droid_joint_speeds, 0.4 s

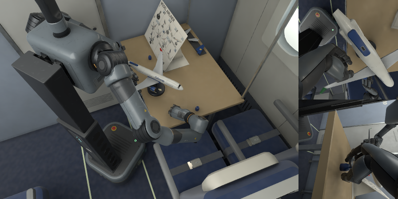R joints -36 51 -1 71 -48 81 -6, 253 -428 876, 64 35 -68, -31 93 18, 21, tips 17 20 124, 26 72 125, 6 43 75, -13 40 66. L joints 48 42 -86 112 -115 31 -15, 280 -136 978, -5 -98 -17, 6 -17 98, 17, tips 16 -31 123, 25 -64 125, 6 -63 124, -13 -40 67. Torso joints 814. Base. Camera -320 -660 1939, 44 33 -84, 52 -85 -6

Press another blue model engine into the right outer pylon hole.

[0.00, 0.00, 0.00, 0.00, 0.00, 0.00, 0.00, 0.87, 0.000, 0.017, 0.000, -0.002, -0.008, 0.000, 0.000, 0.000, 0.000, 0.000, 0.000, 0.000, 0.00, 0.00, 0.00, 0.00, 0.00, 0.00, 0.00, 0.83, 0.000, 0.000, 0.000, 0.000, 0.000, 0.000, 0.000, 0.000, 0.000, 0.000, 0.000, 0.000, 0.000, 0.000, 0.000, 0.000]
